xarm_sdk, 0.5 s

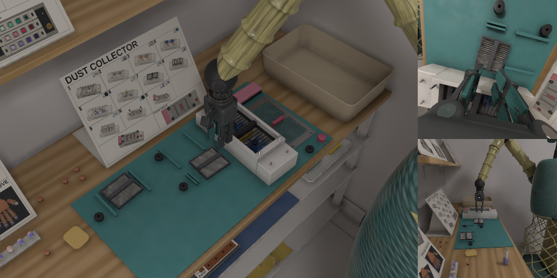R 671 -58 109, 0 0 -100, 99 -11 0, 29. Base. Camera 82 604 1124, 45 -47 -76, -73 -69 0
arm.set_servo_cartesian([671.1, -58.2, 108.5, -179.8, 0.3, 83.9])
arm.set_gripper_position(224)
base.move(0.0, 0.0, 0.0)

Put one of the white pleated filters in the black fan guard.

arm.set_servo_cartesian([677.1, -22.2, 61.1, -179.9, 0.2, 83.5])
